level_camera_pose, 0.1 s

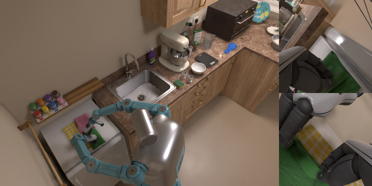R -540 1515 877, -16 99 3, -76 -10 -64, 0, tips 16 42 123, 21 57 126, 4 54 125. L -477 1514 793, -8 99 9, -78 0 -63, 0, tips 16 -43 123, 22 -56 125, 4 -56 124. Base. Camera 2399, -5 75 66, 100 6 0
R365879469484599503424490436000t500500500i500500500m500500500 L381879448492599509422500437000t500500500i500500500m500500500 B500500500

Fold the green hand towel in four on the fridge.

R364879468482598502424488436000t501516493i499486495m500495498 L380879447492599509422500438000t502486495i499511495m500504498
